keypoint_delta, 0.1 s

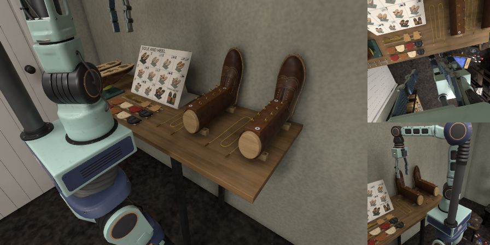R -241 95 847, -4 99 -10, 78 -4 -62, 70. Base. Camera 534, -4 54 84, 100 8 0

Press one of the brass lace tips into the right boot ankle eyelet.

R546528467520497467473499512 B500500500
